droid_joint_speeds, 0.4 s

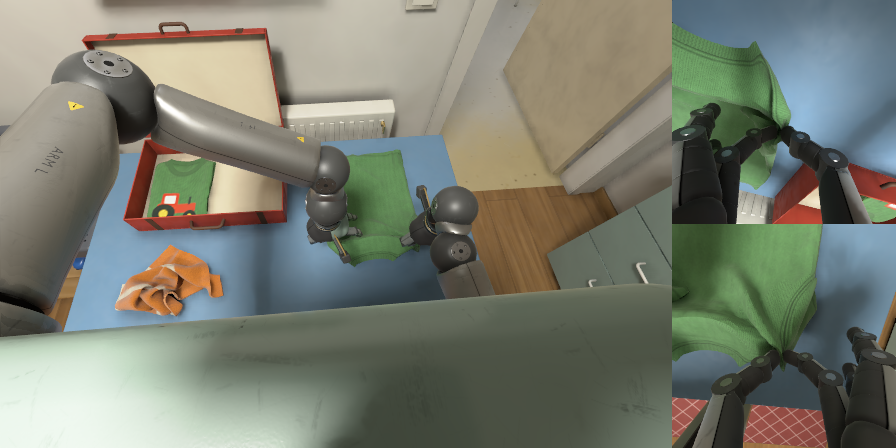R joints -16 8 -9 123 22 -98 68, 389 -233 104, 15 0 -99, 20 -98 3, 0, tips 0 -12 145, 23 77 145, 0 6 147, -23 78 145. L joints 83 4 -120 100 -62 -21 113, 419 -10 100, 15 1 -99, -30 95 -4, 1, tips 0 4 144, 23 -78 145, 0 -14 146, -23 -83 144. Torso joints 809. Base. Head -5 64. Camera 116 -6 795, 44 -4 -90, -8 -100 0

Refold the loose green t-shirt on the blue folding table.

[-0.05, 0.04, -0.03, -0.09, -0.01, -0.22, 0.05, 1.00, 0.000, 0.000, 0.000, 0.000, 0.000, 0.000, 0.000, 0.000, 0.000, 0.000, 0.000, 0.000, -0.09, 0.01, -0.01, -0.05, 0.05, 0.28, -0.06, 1.00, 0.000, 0.000, 0.000, 0.000, 0.000, 0.000, 0.000, 0.000, 0.000, 0.000, 0.000, 0.000, -0.004, 0.000, 0.000, 0.000, 0.00, 0.00]
